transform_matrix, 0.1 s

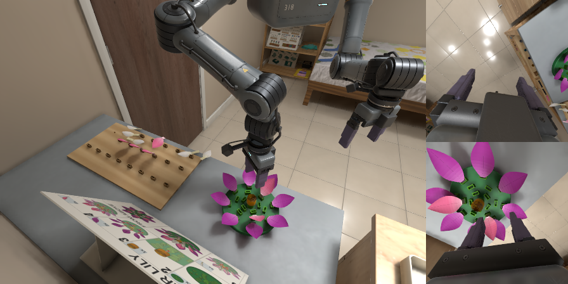R 485 -327 906, 0 3 -100, -100 -8 0, 54. L 501 -4 991, 0 0 -100, 0 -100 0, 94. Base. Camera 847 -549 1421, -72 18 -67, 26 97 -2
right matrix: 0.084 -0.996 -0.002 0.485 -0.996 -0.084 0.031 -0.327 -0.031 0.000 -1.000 0.906; gripper: 0.054
left matrix: 1.000 0.000 0.000 0.501 0.000 -1.000 -0.001 -0.004 0.000 0.001 -1.000 0.991; gripper: 0.094
base: 0.000 0.000 0.000

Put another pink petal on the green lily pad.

right matrix: -0.255 -0.967 -0.003 0.448 -0.967 0.255 0.028 -0.373 -0.026 0.010 -1.000 0.908
left matrix: 1.000 0.000 0.001 0.501 0.000 -1.000 0.000 -0.004 0.001 0.000 -1.000 0.991
